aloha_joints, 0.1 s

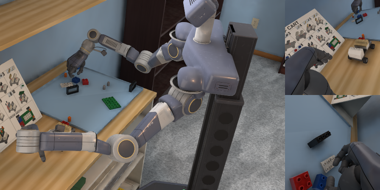R joints 47 55 -37 53 66 -82 -79, 595 -382 51, 16 -6 -98, 52 86 3, 13, tips 17 27 106, 17 67 108, 7 44 74, -10 40 66, -21 39 59. L joints 42 73 -38 33 90 -101 -67, 583 336 170, -11 -33 -94, -50 83 -24, 96, tips 15 12 123, 21 -106 124, 4 -106 125, -13 -107 122, -28 -104 102. Torso joints 488. Base. Camera 258 1388 1098, -1 -85 -53, -99 -5 11
[0.728, 1.281, -0.656, 0.574, 1.576, -1.765, -1.174, 1.00, 0.015, 0.012, 0.123, 0.021, -0.106, 0.124, 0.004, -0.106, 0.125, -0.013, -0.107, 0.122, -0.028, -0.104, 0.102, 0.824, 0.962, -0.640, 0.926, 1.146, -1.439, -1.383, 0.14, 0.017, 0.027, 0.106, 0.017, 0.067, 0.108, 0.007, 0.044, 0.074, -0.010, 0.040, 0.066, -0.021, 0.039, 0.059, 0.488, 0.000, 0.000, 0.000]

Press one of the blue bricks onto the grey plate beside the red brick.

[0.728, 1.281, -0.656, 0.574, 1.576, -1.766, -1.174, 1.00, 0.015, 0.012, 0.123, 0.021, -0.106, 0.124, 0.004, -0.106, 0.125, -0.013, -0.107, 0.122, -0.028, -0.104, 0.102, 0.811, 1.024, -0.622, 0.790, 1.186, -1.467, -1.529, 0.14, 0.017, 0.027, 0.106, 0.017, 0.067, 0.108, 0.007, 0.044, 0.074, -0.010, 0.041, 0.066, -0.021, 0.039, 0.059, 0.488, 0.000, 0.000, 0.000]
